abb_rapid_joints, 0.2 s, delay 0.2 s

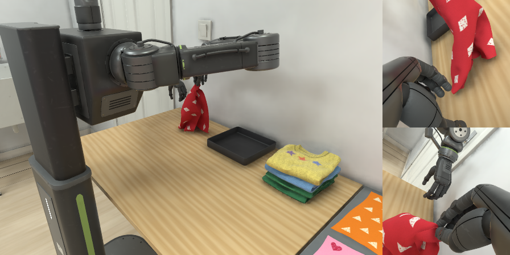R joints 97 38 -100 110 82 -37 14, 498 6 997, 8 15 -99, 45 88 17, 0, tips 14 38 102, 18 49 106, 4 49 106, -11 42 102, -23 44 92. L joints 66 46 -74 73 108 -66 -65, 566 220 867, 0 0 -100, -15 99 0, 42, tips 13 -12 104, 18 -67 105, 3 -67 105, -11 -67 102, -23 -69 92. Torso joints 707. Base. Camera -323 -758 1311, 65 64 -42, 70 -72 -1
T_ROB_R: MoveAbsJ [96.6,37.9,-99.9,110.0,82.1,-36.9,14.2], vmax, fine, tool0;
T_ROB_R: g_MoveTo 0.0;
T_ROB_R: Set_thumb [14.3,38.3,102.3];
T_ROB_R: Set_index [18.0,48.7,105.6];
T_ROB_R: Set_middle [4.0,48.7,106.0];
T_ROB_R: Set_ring [-10.8,41.8,102.1];
T_ROB_R: Set_little [-22.8,43.8,91.6];
T_ROB_L: MoveAbsJ [66.4,46.4,-73.5,72.7,108.4,-65.6,-65.5], vmax, fine, tool0;
T_ROB_L: g_MoveTo 42.5;
T_ROB_L: Set_thumb [12.7,-11.7,104.4];
T_ROB_L: Set_index [17.9,-66.9,105.4];
T_ROB_L: Set_middle [3.5,-66.6,105.1];
T_ROB_L: Set_ring [-10.6,-67.1,102.0];
T_ROB_L: Set_little [-23.1,-68.6,91.6];
Set_torso [707.3];
Set_base [0.0,0.0,0.0];

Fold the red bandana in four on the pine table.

T_ROB_R: MoveAbsJ [97.2,38.6,-99.6,111.7,80.4,-37.3,17.4], vmax, fine, tool0;
T_ROB_R: Set_thumb [14.9,52.7,95.4];
T_ROB_R: Set_index [16.8,36.5,100.3];
T_ROB_R: Set_middle [3.9,41.7,102.7];
T_ROB_R: Set_ring [-10.8,42.5,102.1];
T_ROB_R: Set_little [-22.7,43.8,91.7];
T_ROB_L: g_MoveTo 42.8;
T_ROB_L: Set_thumb [12.9,-11.0,104.4];
T_ROB_L: Set_index [17.9,-67.4,105.2];
T_ROB_L: Set_middle [3.2,-66.4,105.2];
T_ROB_L: Set_ring [-10.8,-66.9,101.9];
T_ROB_L: Set_little [-23.1,-68.7,91.6];
